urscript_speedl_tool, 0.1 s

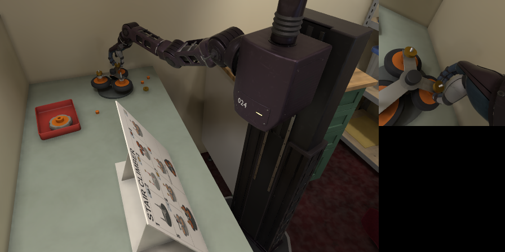R -327 642 1196, 1 100 0, -89 1 45, 30, tips 12 18 104, 20 60 105, 5 61 105, -8 33 53, -18 33 47. Base. Camera 746, 2 65 76, 100 -2 0

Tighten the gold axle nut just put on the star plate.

speedl(in_tool([0.000, 0.000, 0.000, -0.03, -0.02, -0.10]), a=5)
rq_move(192)
set_thumb([0.000, 0.000, 0.000])
set_index([0.000, 0.000, 0.000])
set_middle([0.000, 0.000, 0.000])
set_ring([0.000, 0.000, 0.000])
set_little([0.000, 0.000, 0.000])
set_base([0.000, 0.000, 0.00])
